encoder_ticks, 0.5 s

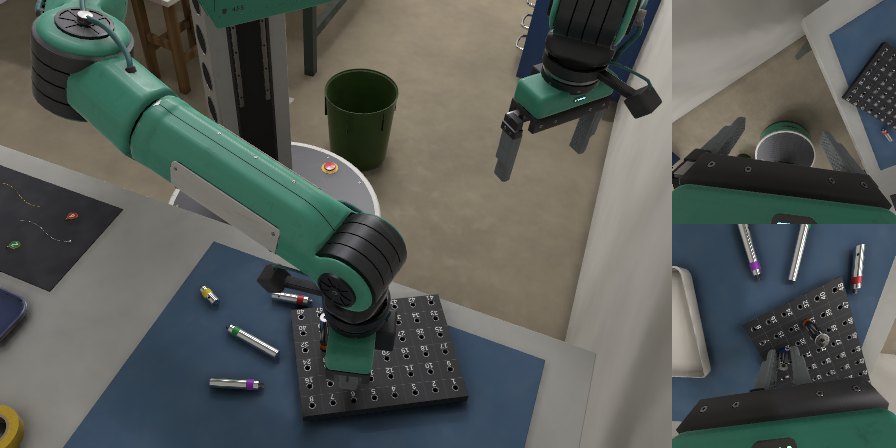R joints 93 18 -108 51 -77 79 -25, 780 -183 45, -1 -1 -100, -84 55 0, 20. L joints 96 27 -87 79 94 -96 52, 679 137 178, 0 0 -100, 0 -100 0, 110. Torso joints 552. Camera 1105 -371 729, -59 30 -75, 44 90 1
3106,2252,824,2628,1169,2951,1761,20,3138,2357,1057,2947,3116,951,2643,110,552

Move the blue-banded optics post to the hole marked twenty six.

3127,2250,778,2635,1212,2926,2534,20,3139,2357,1058,2947,3117,951,2643,110,552
